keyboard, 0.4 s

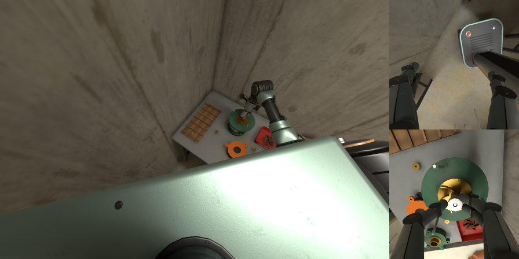R 312 693 433, 0 100 0, 72 0 69, 22, tips 0 -21 145, 12 16 146, -12 21 147. L -272 813 -107, 0 100 0, 100 0 -4, 126, tips 0 75 146, 12 -74 147, -12 -74 147. Base. Camera 867, 0 90 44, 100 0 0

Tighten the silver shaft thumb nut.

R> z62 thumb 0 -32 0 index 0 39 -1 middle 0 29 -1
